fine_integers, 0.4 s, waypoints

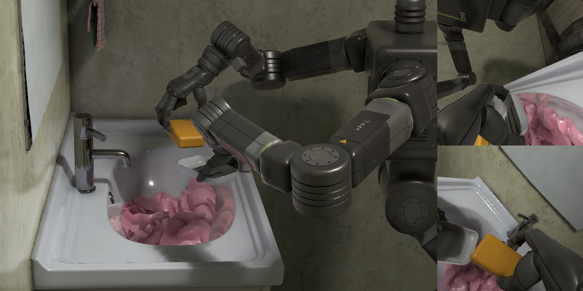R 497 8 162, 6 -2 -100, 87 49 4, 59, tips 15 10 124, 23 84 125, 6 84 125, -10 42 56, -22 42 51. L 399 133 103, 43 -36 -83, 64 76 0, 75, tips 15 -2 124, 24 -91 125, 6 -93 125, -10 -43 56, -22 -41 51. Camera 248 1580 735, 10 -93 -36, -99 -12 4
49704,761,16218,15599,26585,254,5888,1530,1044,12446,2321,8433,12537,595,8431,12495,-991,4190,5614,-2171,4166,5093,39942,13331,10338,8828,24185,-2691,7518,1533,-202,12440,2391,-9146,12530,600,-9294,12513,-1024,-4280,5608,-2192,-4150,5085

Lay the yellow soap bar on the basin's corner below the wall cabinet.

55754,-8882,13262,21799,21849,577,4409,1802,4569,11645,2185,6488,12318,562,6607,12099,-1004,4211,5603,-2095,4087,5157,40213,19086,9070,5310,25042,-1661,6033,1667,-3046,12248,2301,-7943,12642,528,-7750,12342,-1058,-4230,5571,-2153,-4148,5078
